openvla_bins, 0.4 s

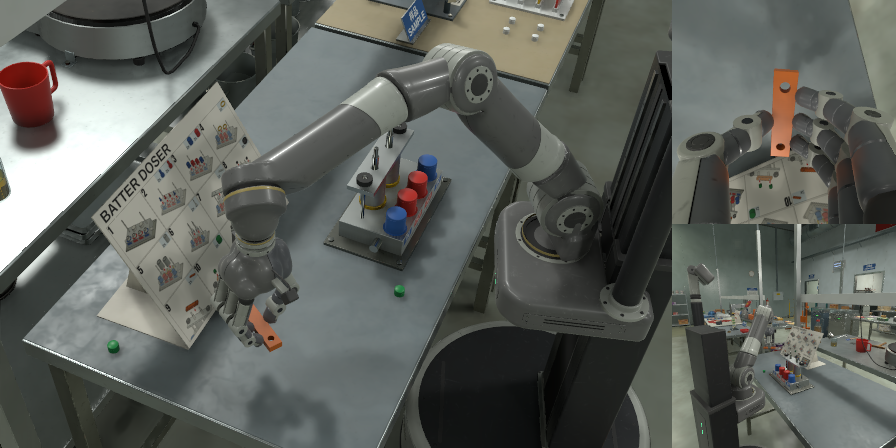R -129 157 1402, -4 73 69, -82 37 -44, 20, tips 0 -24 176, 30 20 178, 0 19 178, -30 19 178. Base. Camera 2017, 3 -72 -69

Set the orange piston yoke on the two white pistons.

163 61 153 127 161 157 8 128 128 128 128 128 128 128 128 128 128 128 128 128 128 128
